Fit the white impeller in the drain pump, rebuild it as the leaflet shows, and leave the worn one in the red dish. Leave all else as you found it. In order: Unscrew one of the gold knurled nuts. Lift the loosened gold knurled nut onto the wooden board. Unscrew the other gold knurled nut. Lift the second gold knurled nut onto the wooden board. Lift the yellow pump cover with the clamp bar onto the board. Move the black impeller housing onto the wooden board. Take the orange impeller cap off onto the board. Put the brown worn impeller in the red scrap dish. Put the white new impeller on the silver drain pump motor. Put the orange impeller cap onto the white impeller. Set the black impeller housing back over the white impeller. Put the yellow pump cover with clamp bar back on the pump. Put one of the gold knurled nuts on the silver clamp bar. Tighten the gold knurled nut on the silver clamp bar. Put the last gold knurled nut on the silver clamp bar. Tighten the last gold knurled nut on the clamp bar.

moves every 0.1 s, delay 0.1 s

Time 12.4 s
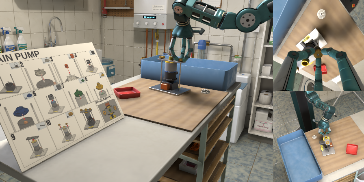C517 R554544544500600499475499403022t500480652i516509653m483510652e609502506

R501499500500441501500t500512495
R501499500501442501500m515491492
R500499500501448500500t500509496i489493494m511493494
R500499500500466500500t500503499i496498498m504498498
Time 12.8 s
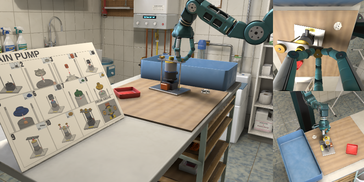C517 R554544545500600499556499417022t500480652i515509652m483510652e619512506

R500499500500484501500t500499500i501500500m499500500
Rt500499500m499501500
R500500500t500498500i501501500m499501500
Rt500498500i501501500m498501500
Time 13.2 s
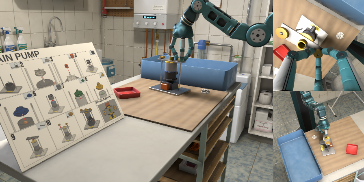C517 R554544545500600500579500439025t500478652i517510653m482510652e622514507

Rt500497500i502501500m498501500
Rt500499500
R500500500500503499500i502501500m498501500
R500500500500520499500i503501500
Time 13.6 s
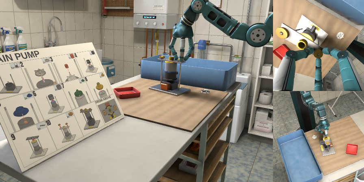C517 R554544545500600500579500439030t500475652i519511653m480512652e622514507

R500500501500539500500t500499500
R500500500500552500500
R500500500500557500500
R499500500500559500500
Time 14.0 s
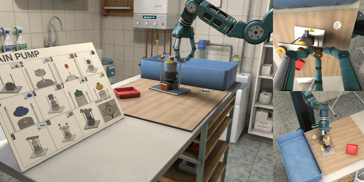C517 R554544545500600499533499406033t500475652i522513653m479512652e618511505

R499500500500559499500t500502500i497498499m502499500
R499499500501557499500t500504500i495497499m504497500
R500499501501552499500t500504500i495497500
R500499501501535500500t500504500i496498500m504497500
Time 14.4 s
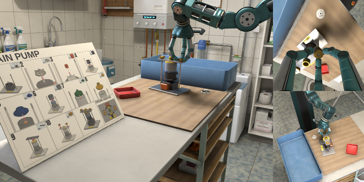C517 R554544545500600500452500412027t500478652i519511652m481511653e608499506

R501499501500513500500t500504500i501500500m500500499
R500500500499485500500t500504500m500500499
R500500500499462500500t500501499i495497498m505497498
R500500499500448500500t500505497i489494495m510494496
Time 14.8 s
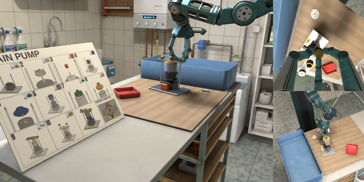C517 R554544545500600499448499415025t500481653i519511653m481511652e605494508

R500500499500443500500t500509495i484491492m515492493
R501500500500441500500t500510496m515492493
R501500500500440501500t500510496
R501500500500442501500i486492493
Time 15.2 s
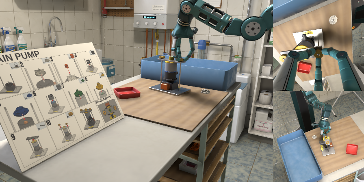C517 R554544545501600499527499404022t500481652i517510652m483510652e614508505

R501500500500448501500t500507497i489494495m511494495
R501500501500466501500t500503499i496498499m504498499
R501500501500488501500t500499500i501500500m499500500
R501500500500515500500t500499500i501501500
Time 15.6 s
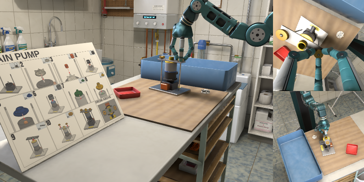C517 R553544545500600500578500437024t500480652i518510653m482510653e621513507

R501500500500538499500t500498499i501501499m499501499
R500501500499552499500t500498500i502501500m499501500
R500500500500557500500t500497500i503502500m498501500
R500500500501558500500t500498500m498501500
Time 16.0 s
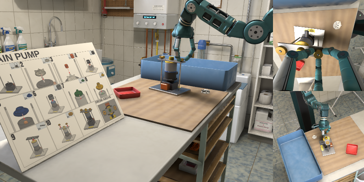C517 R554544545500600499533499405028t500478652i519511652m480511653e618511506

R499499500501559500500t500502500i498499500m503499500
R499499500500557500500t500504500i496498500m505497500
R499499500500552499500
R500500500500534499500t500504500i496498500m501500499
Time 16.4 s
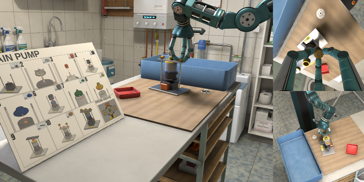C517 R554544545499600500452499412026t500479652i518511652m481511653e608500506

R501499501500513500500t500502499i497498499m504498498
R500500500500485500500t500505498i492495496m509495496
R500500500500462500500t500506497i490494494m511494495
R500500500500448500500
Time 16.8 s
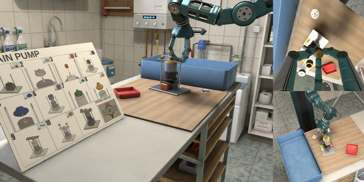C517 R554544545500600500448500414023t500480652i518510653m483510652e605494508

R501500500500443500500t500507497i490494495m510494495
R501499500500441500500t500508497i489493495m512494495
R501499500500441500500t500509496i487493494m513493494
R501500500500443501500i487492493m514492493
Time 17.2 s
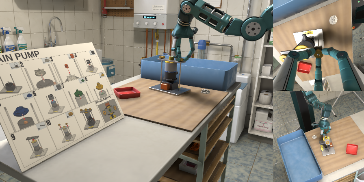C517 R553544545501600499527499404022t500481652i517510652m483510652e614508505

R501500500500447501500t500507497i490494495m510494495
R501499501500465501500t500502499i497498498m503498498
R501499501500487501500t500499500i501500500m499500500
R501500500499515500500t500499500i501501500m499501500
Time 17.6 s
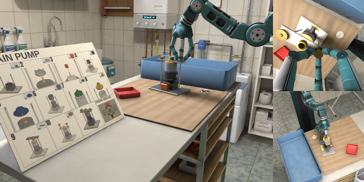C517 R553544545500600500578500437024t500480652i518510652m482510653e621514507

R501500500499538500500t500498500i502501500m499501500
R500500499500552500500t500498500i502501500m499501500
R500500500500558500500t500497500i503502500m498501500
R499500500500559499500t500498500i502501500
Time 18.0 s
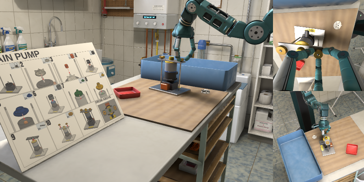C517 R554544545499600499533500405029t500478652i520511652m480512653e618511505

R499500500500558499500t500502500i498499500m503498499
R499500500500557499500t500504500i496498500m505497499
R500499500501552499500m505497500
R501498501501535499500t500504500i496498500m499500500
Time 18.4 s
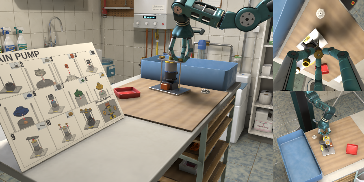C517 R554544545500600499452499412026t500479652i519511652m482511652e608499506

R501499500500512500500t500502499i497498498m503498498
R500500500499484501500t500505498i491495496m509495495
R500500500499462500500t500506497i490494495m511494495
R500500500500448500500
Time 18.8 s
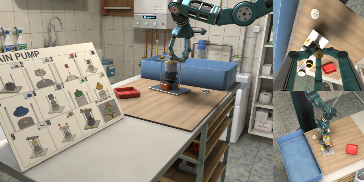C517 R554544545500600499449499414023t500481652i518510652m482510652e605495508

R500500500501443500500t500506497i489494495m511494495
R501499500500441501500t500508497i488494494m512493495
R501500500500441501500t500509496i487493493m513493494
R501500500500443501500
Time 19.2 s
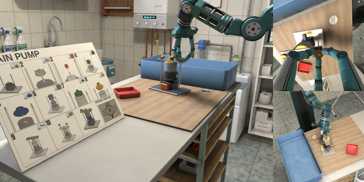C517 R554544545500600499527499404022t500481652i517510652m483510652e614508505

R501499500500448500500t500506497i490495495m510494495
R501499500500465500500t500502499i497498499m503498499
R501500500500484501500t500499500i501500500m499500500
R501500500500495501500t500499500i501501500m499501500
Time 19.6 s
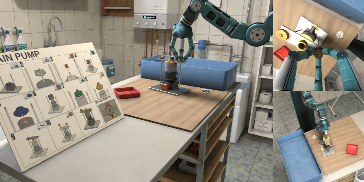C517 R553544545500600500578500437024t500480652i518510652m482510652e621513507

Rt500498500i501501500m499501500
Rt500498500i502501500m498501500
Rt500498500i502501500m498501500
R500500500500504499500
R500500500500520499500t500498500i502501500
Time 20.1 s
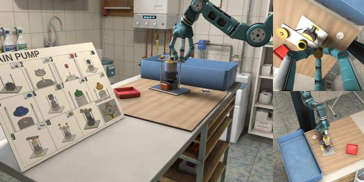C517 R554544545500600500579500439029t500477652i520511652m480512653e622514508

R500500500500539500500m499501500
R500500499500552500500
R499499500500557500500
R499500500500559500500
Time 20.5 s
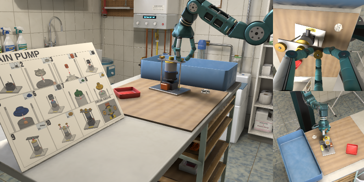C517 R554544545500600499542499409033t500475652i521512652m479512653e618511505

R499500500500558500500t500502501i498499500m503498500
R499499500501557499500t500504501i496498500m505497500
R500499501501553499500t500504500
R500499500501535499500t500506500i496498500m505497500
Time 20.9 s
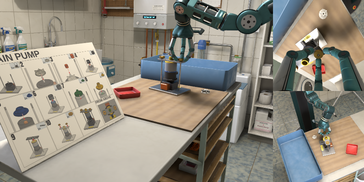C517 R554544545499600499461499408029t500477653i520512652m481511653e608499506

R501500500500512500500t500506500i499500500m500500499
R500500500499484500500t500501500m502499499
R500500500499462500500t500504497i493496497m508496496
R500500499500448500500t500508495i488493494m513492494
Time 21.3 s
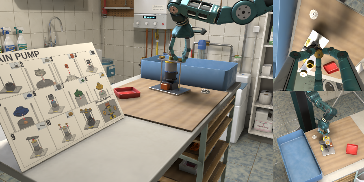C517 R554544545500600500442500419025t500481654i519511653m481511653e605494508

R500500499500443501500t500511494i485491492m516491492
R501500500500441501500t500511495i486492493
R501499500500441501500
R501499500501443500500
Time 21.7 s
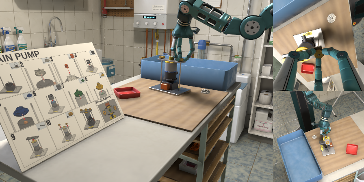C517 R554544545500600499517499401022t500481652i517510652m483510653e615508505

R501499500500448501500t500508497i490494495m511494495
R501499500500465501500t500503499i497498499m504498499
R501499500500487501500t500499500i501500500m499500500
R501500500500515500500i501501500
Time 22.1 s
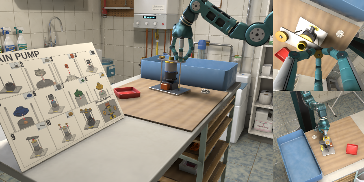C517 R553544545500600500576500435023t500481652i518510652m482510653e621513507

R501500500499538500500t500498499i501501499m499501499
R500500499499551500500t500498500i502501500m499501500
R500500500500557500500t500497500i503502500m497502500
R500500500501559500500i502501500
